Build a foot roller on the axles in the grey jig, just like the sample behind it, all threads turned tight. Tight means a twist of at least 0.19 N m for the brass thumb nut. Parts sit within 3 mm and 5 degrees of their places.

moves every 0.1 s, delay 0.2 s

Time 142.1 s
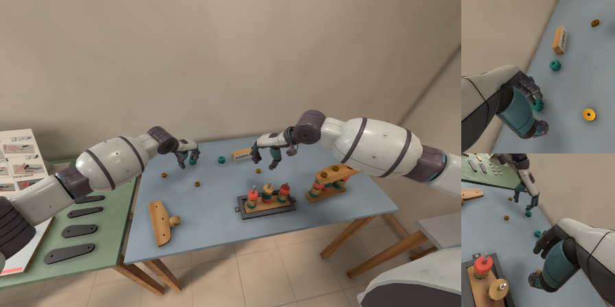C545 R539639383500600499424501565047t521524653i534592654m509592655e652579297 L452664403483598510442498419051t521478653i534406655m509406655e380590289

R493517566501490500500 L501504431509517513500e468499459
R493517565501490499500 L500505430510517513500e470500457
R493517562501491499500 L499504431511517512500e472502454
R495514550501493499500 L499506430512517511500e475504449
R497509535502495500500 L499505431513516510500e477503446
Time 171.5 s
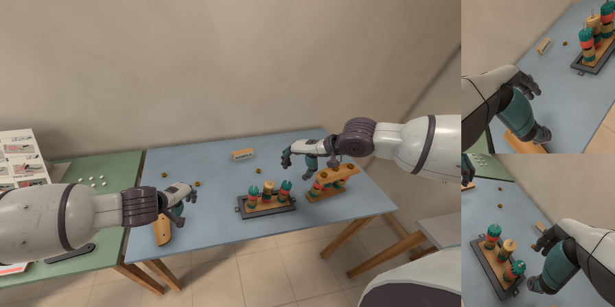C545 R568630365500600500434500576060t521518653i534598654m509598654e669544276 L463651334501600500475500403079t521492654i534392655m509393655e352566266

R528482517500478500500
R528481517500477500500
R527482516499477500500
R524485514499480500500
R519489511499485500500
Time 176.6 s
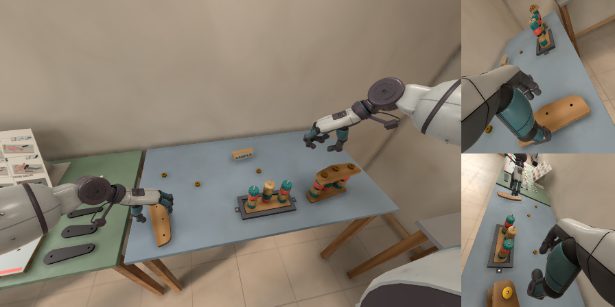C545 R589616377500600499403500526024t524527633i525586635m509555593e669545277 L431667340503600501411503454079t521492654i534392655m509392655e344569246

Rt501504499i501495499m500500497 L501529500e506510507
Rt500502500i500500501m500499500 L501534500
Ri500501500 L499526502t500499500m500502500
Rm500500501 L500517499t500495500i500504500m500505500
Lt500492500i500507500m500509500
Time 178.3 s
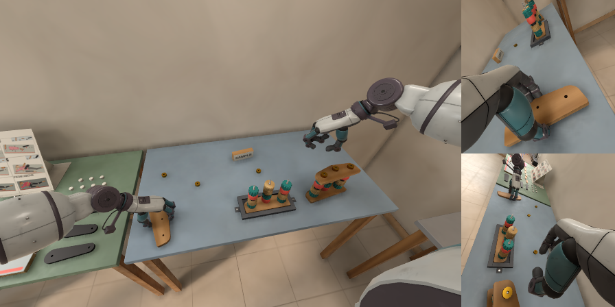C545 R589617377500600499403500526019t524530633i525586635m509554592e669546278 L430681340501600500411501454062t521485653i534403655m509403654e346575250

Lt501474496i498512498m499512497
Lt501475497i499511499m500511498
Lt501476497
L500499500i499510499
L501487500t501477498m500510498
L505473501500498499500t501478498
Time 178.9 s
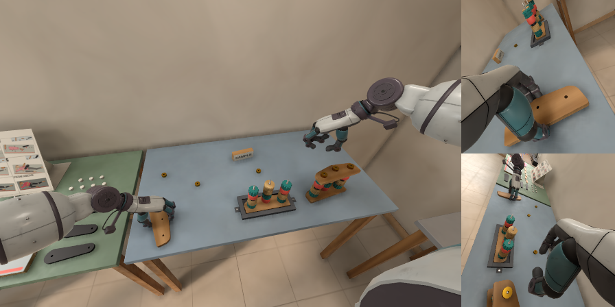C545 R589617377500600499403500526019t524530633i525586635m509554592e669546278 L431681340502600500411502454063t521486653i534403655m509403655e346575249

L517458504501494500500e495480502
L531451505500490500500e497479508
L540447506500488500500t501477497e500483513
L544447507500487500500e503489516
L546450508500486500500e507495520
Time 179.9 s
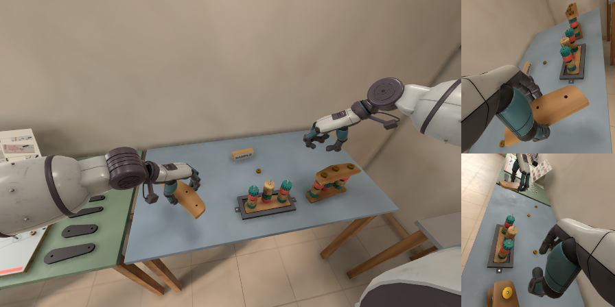C545 R589617377500600499403500526019t524530633i525586635m509554592e669545278 L466638346502600501436502424063t521486653i534403655m509403655e350566262

L568494511500478500500e555525559
L568498511500478500500e564526558
L568501511500479500500e571527555
L568501511501479501500e578523551
L569501511501478501500e583520545
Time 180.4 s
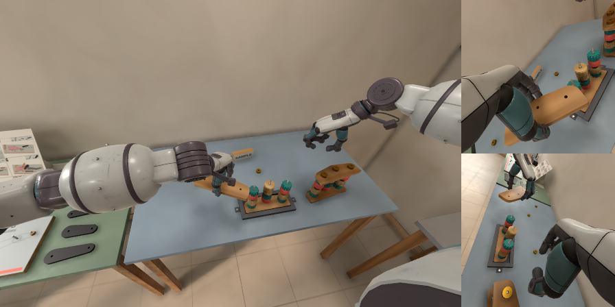C545 R589617377500600499403501526019t524530633i525586635m509554592e669546278 L501632351502600501470502405063t521486653i534403655m509403655e375578291

L568500511500478501500e586517538
L565502510500480501500e585514530
L559504509500482501500e578511522
L542509507501487500500e556509512
L523515503500493500500
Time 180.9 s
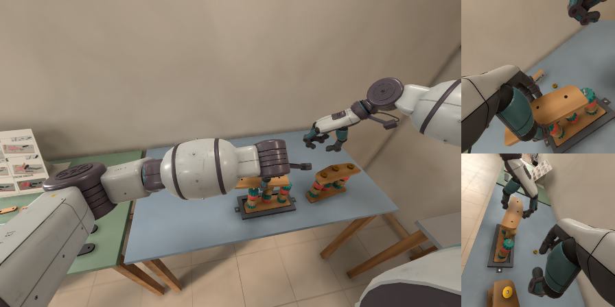C545 R589617377500600499403501526019t524530633i525586635m509554592e668546278 L535632357501600502509502400063t521486653i534403655m509403655e418589313

L508512501500497500500
hold
L499501500
hold
hold
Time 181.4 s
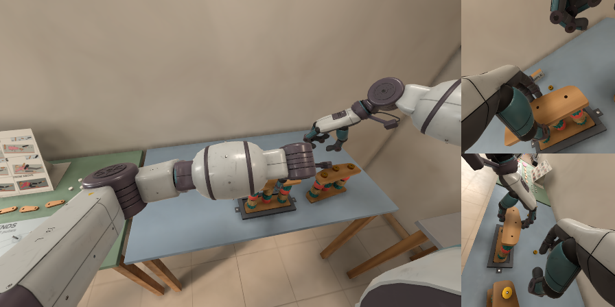C545 R589616377500600499403500526019t524530633i525586635m509554592e669545278 L545636359500600502519502402063t521486653i534403655m509403655e435592315

hold
L500503501
L500505502
L500506501
L500506500
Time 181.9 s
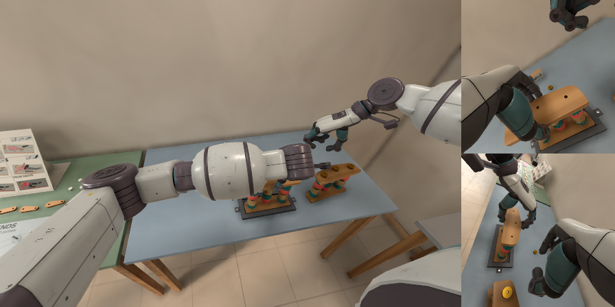C545 R589616377500600499403500526019t524530633i525586635m509554592e669545278 L545637359500600502519502402063t521486653i534403655m509403655e435592315

L500507500
L500506500
L500504500
hold
hold
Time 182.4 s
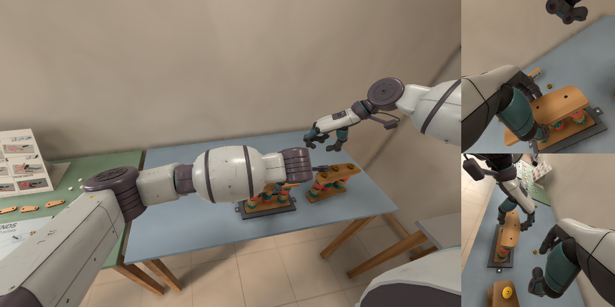C545 R589617377500600499403500526019t524530633i525586635m509554592e669545278 L545640359500600502519502402063t521486653i534403655m509402655e435594314

hold
R492510505500496500500 L500507499
R482521512500492500500 L500514499t502483498i499508499m500508498
R472535519500488500500e480553531 L500513500t500494500i500503500m500503500
R466540524500486500500e471556538 L500504502t500501500i500499500m500500501
R462543525500485499500 Lm500499500
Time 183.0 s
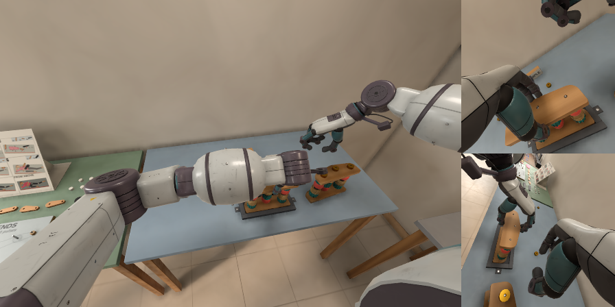C545 R585621379500600499402500521020t524530633i525586635m509554592e666554282 L545643359500600502519502402063t521486653i534402655m509402655e435596314

R460544524501484499500 Lt500501500i500499500
R460545524501484500500 Li500499500m500499499
R461545525500484500500 L500498500t500503500i500497500m500497500
R461545525500484499500 L499484500500501500500t500506500i500492500m500492500e499490506
R461545525501484499500 L496469499500502500500e495483508
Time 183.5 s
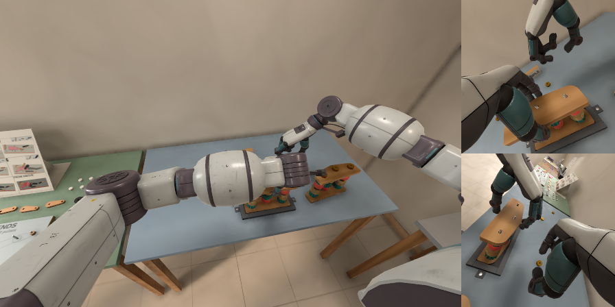C545 R566644392499600499400499493020t524530633i525586635m509554592e647583303 L545645359500600502519502402067t521488653i534400655m509400655e435596313

R463543524501485499500 L482459495500506500500t501502500e476479505
R465539522501486499500 L465458489500511500500t501499500e455478499
R471532516501489499500 L448464484499516500500e435478490
R479523511501492499500 L439473481499519500500e423480479
R490511506 L435484479499521500500e417483467
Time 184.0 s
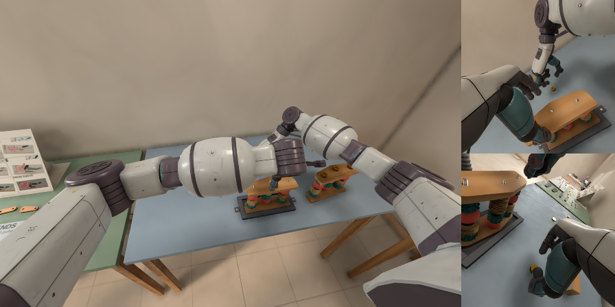C545 R546667405499600498406499465020t524530633i525586635m509554592e618598321 L537629357500600503510503401080t521493653i534393655m509393655e424588315

L435493478498522500500e416484457
R502500500501500500500 L435499479498522500500e419484450
L436500480498521500500e424482444
L434501479498521500500e429480438
L433500480499522500500e434475432
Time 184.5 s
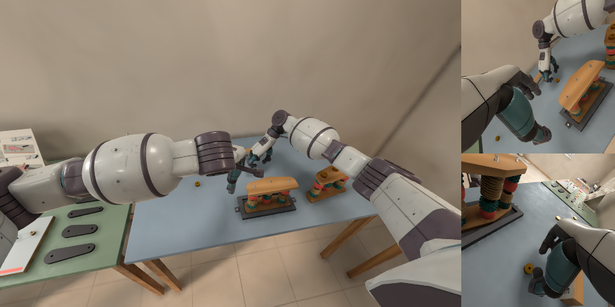C545 R541673408500600499409500458020t524530633i525586635m509554592e609600326 L504621347500600502472502404079t521492653i534393655m509392655e383578298

L432501479499522500500e441474429
L433501479499522499500e450473428
L434504479498521499500e459474431
L437505481498520500500e469476437
L448506485499517500500
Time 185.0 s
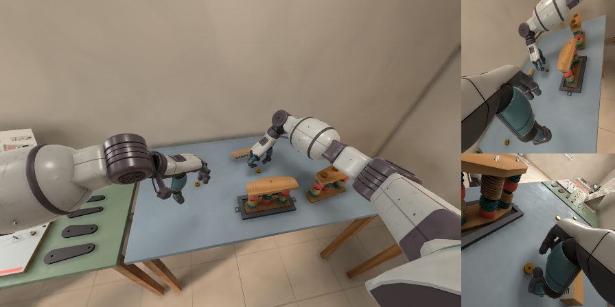C545 R541673408500600499409500458020t524530633i525586635m509554592e610601326 L470621336500600501437501423079t522492653i534393655m509392655e350566263

L462504490499512500500
L479505494498507500500
L493502499
hold
hold
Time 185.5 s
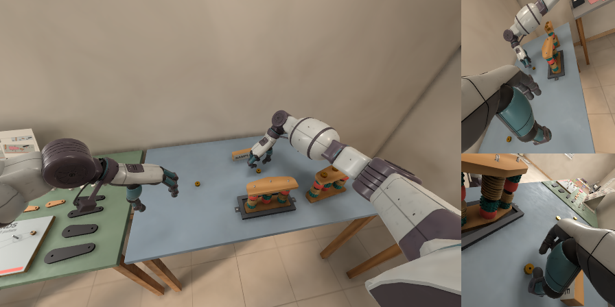C545 R541673408500600499409500458020t524530633i525586635m509554592e609601326 L446624329501600500418501442079t522492653i534393655m509392655e340559240

hold
Re504491504
Re507483507
Re507480508
Re506481508 L500500500
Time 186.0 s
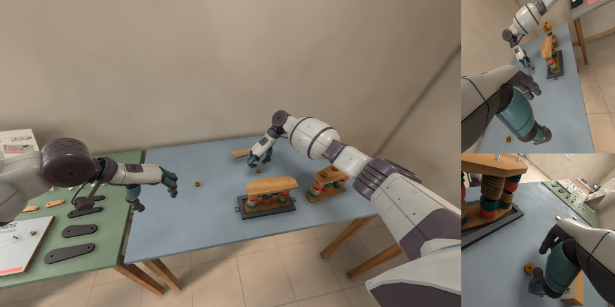C545 R541673408500600499409500458020t524530633i525586635m509554592e610599326 L446624329500600499418500443079t522492653i534393655m509392655e340559240

R500500501500500500500e506481508
R500500500e505481508
Re503480508
Re502480507
R501500500e502481507
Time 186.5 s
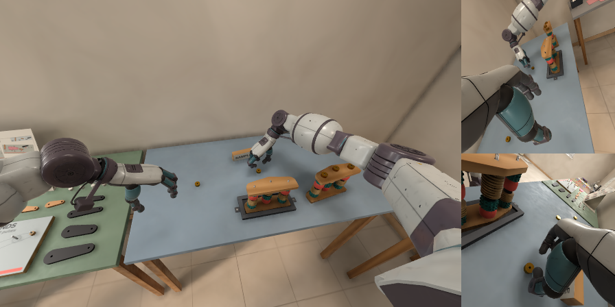C545 R541673408501600499409500458020t524530633i525586635m509554592e613589330 L446624329500600499418500443079t522492653i534393655m509392655e340558240

Re501487506
hold
hold
hold
R500515500
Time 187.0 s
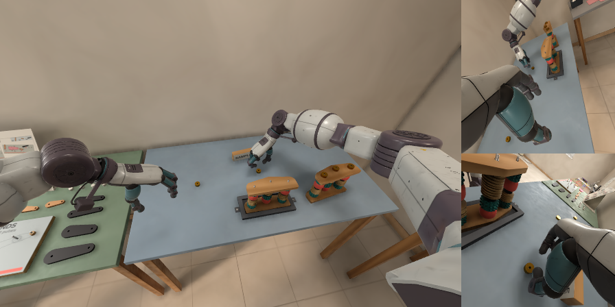C545 R541673408500600499409500458020t524530633i525586635m509554592e614581333 L446624329500600499418500443079t522492653i534393655m509392655e340558240

R500530500
R500536499
R500527501t500502500i500499500
R500515500t500505500i500495500
Rt500509500i501492500
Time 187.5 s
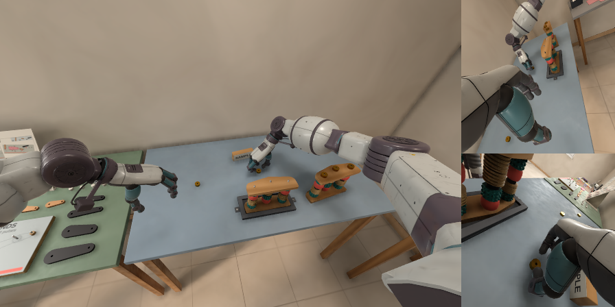C545 R541683408500600499409500458020t524530633i525586635m509554592e610586333 L446624329500600499418500443079t522492653i534393655m509392655e340559240

Rt500502499i500498500
Rt501508497i501493497m500500497
Rt501513494i502488494m500499496
Rt502515494i503486494
Rt502514494i503486494m500500496
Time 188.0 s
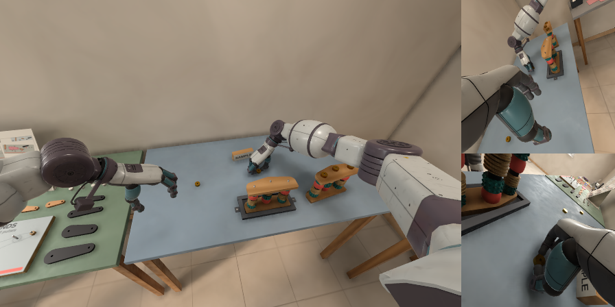C545 R541687408500600499409500458011t524537632i526580634m509555592e609588333 L446624329500600499418500443079t522492653i534393655m509392655e340558240

R499500500t502514494i503485494m500500496
Rt502514494i502484493m500500496
Rm500500496
hold
R500498500m500500496
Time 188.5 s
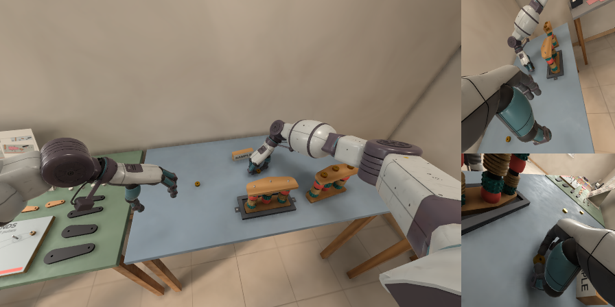C545 R541686408500600499409500458007t524539632i527579634m509554585e608588333 L446624329500600499418500443079t522492653i534393655m509392655e340558240

R500486499500499500500e506490501
R500470498500498500500t502515493m500501497e513482501
R498452491500493500500e519475500
R495442480500488500500e521473499
R493435475500484500500e520471499
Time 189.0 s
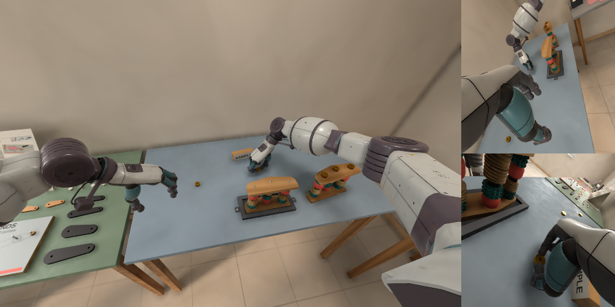C545 R541680408500600500410500456007t525539632i526579635m509554580e612584333 L446624329500600499418500443079t522492653i534393655m509392655e340558240

R492435471499481500500e515473500
R489444461498475500500e509478501
R486451453498468500500e505481503
R484465443499462499500e499487504
R483479435498458499500e494494506
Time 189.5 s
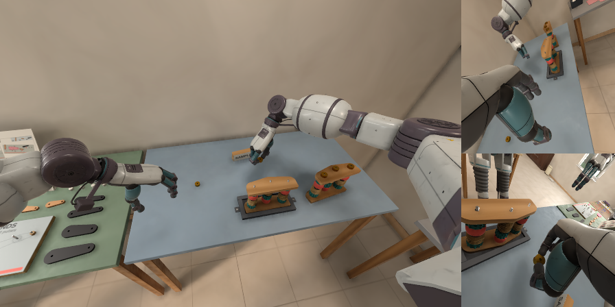C545 R537649394500600501428501430008t525539632i526579635m509555579e621570333 L446624329500600499418500443079t522492653i534393655m509392655e339559240

R482489434498457499500e490498507
R484498439498460499500e486503508
R488508456498470499500e487506507
R493513475498482500500
R497512488498492500500
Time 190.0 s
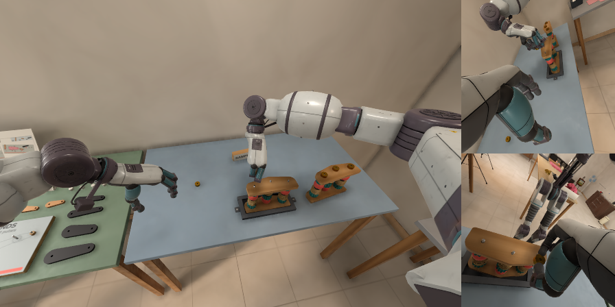C545 R528638362500600501493501400007t525539632i526579635m509555579e620567335 L446624329500600499418500443079t522492653i534393655m509392655e340559240

hold
R500500500
hold
hold
hold
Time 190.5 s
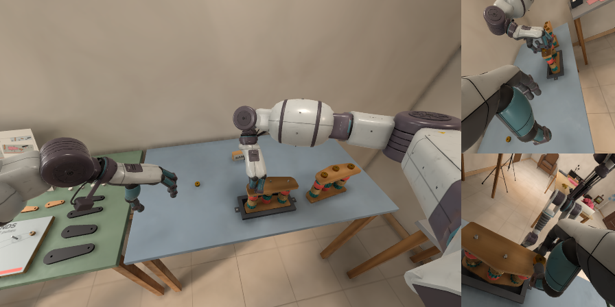C545 R526642355500600500509500400007t525539632i526579635m509555579e617569336 L446624329500600499418500443079t522492653i534393655m509392655e339558240

R499503501
R498505501
R498507501
R499506501
R500506500
